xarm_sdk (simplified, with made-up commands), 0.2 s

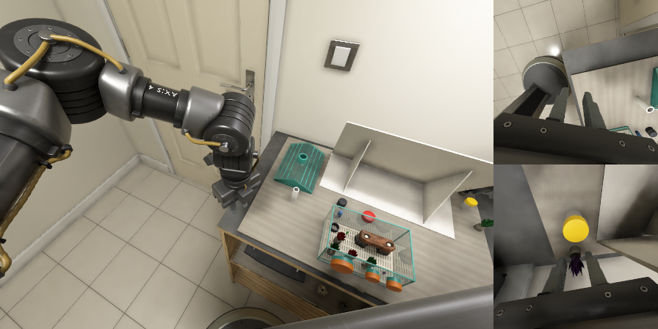R 417 -835 867, 30 -16 -94, 47 88 0, 33. L 419 -34 961, -1 0 -100, 48 -88 0, 26. Base. Head -9 49. Camera 128 -13 1464, 65 -10 -75, -15 -99 0
right.set_servo_cartesian([416.6, -835.5, 867.0, 179.9, 19.7, 151.9])
right.set_gripper_position(256)
left.set_servo_cartesian([418.8, -33.9, 961.3, 180.0, 0.4, 28.7])
left.set_gripper_position(200)
base.move(0.0, 0.0, 0.0)
head.move(-8.7, 48.7)

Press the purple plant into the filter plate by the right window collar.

right.set_servo_cartesian([416.3, -835.4, 867.6, 179.9, 19.7, 151.9])
right.set_gripper_position(10)
left.set_servo_cartesian([418.5, -33.8, 961.4, 179.9, 0.4, 28.7])
